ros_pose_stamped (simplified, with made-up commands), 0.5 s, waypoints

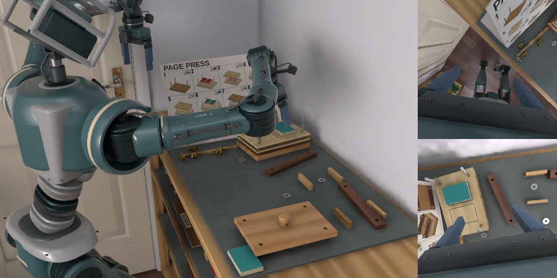R 587 -275 164, 29 -12 -95, -38 -92 0, 100. L 389 150 310, 0 0 -100, 0 -100 0, 110. Base. Camera -485 -1026 708, 64 63 -43, 69 -72 -4
right_pose: {position: {x: 0.5865, y: -0.2746, z: 0.1641}, orientation: {x: 0.968, y: -0.192, z: 0.156, w: 0.033}}
right_gripper: {position: 0.1002}
left_pose: {position: {x: 0.3887, y: 0.1501, z: 0.3098}, orientation: {x: 1.000, y: 0.000, z: 0.000, w: 0.001}}
left_gripper: {position: 0.1100}
base: {forward: 0.0000, left: 0.0000, turn_left: 0.000}

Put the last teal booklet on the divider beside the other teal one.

right_pose: {position: {x: 0.4119, y: -0.3659, z: 0.1616}, orientation: {x: 0.972, y: -0.212, z: 0.095, w: 0.022}}
left_pose: {position: {x: 0.3886, y: 0.1501, z: 0.3099}, orientation: {x: 1.000, y: 0.000, z: 0.000, w: 0.000}}
base: {forward: -0.0001, left: 0.0001, turn_left: 0.000}
